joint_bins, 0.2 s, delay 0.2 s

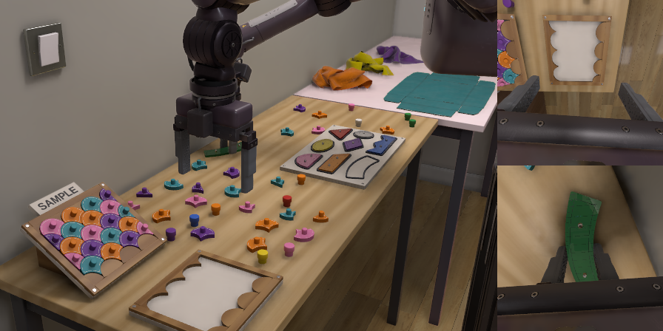R joints 73 19 -108 39 -62 7 -112, 600 -244 15, 0 0 -100, 72 -69 0, 35. L joints 129 64 -142 98 -72 14 -172, 463 410 235, 0 0 -100, -93 36 0, 110. Torso joints 841. Base. Camera 251 1197 609, 18 -90 -40, -98 -20 1

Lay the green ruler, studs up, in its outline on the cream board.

133 135 131 140 124 124 132 1 128 128 128 128 128 128 128 255 128 128 128 128
